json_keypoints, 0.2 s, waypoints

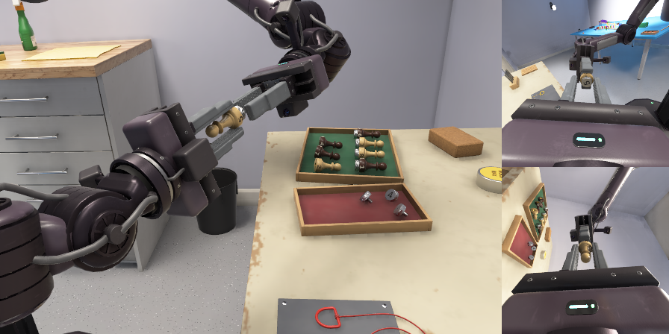R 443 285 193, -21 97 15, -24 -20 95, 26. L 441 315 199, 14 -98 -15, -96 -10 -28, 31. Camera 803 -10 350, -67 61 -43, 69 72 -5
{"right": {"points": [467.5, 169.5, 174.4, 448.2, 290.1, 171.0, 437.5, 280.9, 214.4]}, "left": {"points": [424.0, 432.5, 216.8, 416.6, 312.7, 191.6, 465.3, 317.5, 205.6]}}

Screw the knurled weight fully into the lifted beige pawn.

{"right": {"points": [466.8, 168.5, 177.4, 448.6, 287.3, 185.1, 437.1, 282.9, 200.8]}, "left": {"points": [423.5, 433.4, 217.0, 415.6, 312.1, 200.5, 465.6, 320.1, 195.8]}}
